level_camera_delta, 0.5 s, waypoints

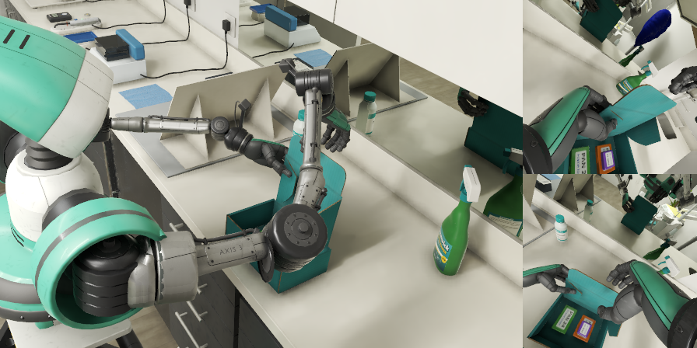R 157 645 1042, -21 97 9, 79 11 61, 51, tips 15 14 124, 21 80 126, 4 80 125, -13 80 122, -28 82 109. L 113 774 1104, 49 23 -84, -80 -25 -54, 3, tips 16 -40 122, 21 -57 124, 4 -59 124, -12 -62 121, -27 -64 109. Base. Camera 956, 3 58 82, 100 -5 0

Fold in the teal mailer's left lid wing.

R526495509491506499501t500500501i500500500m500501500r500500500l500501500 L501523500500500501497t504474486i498513494m500507497r500504499l500501500 B500500500
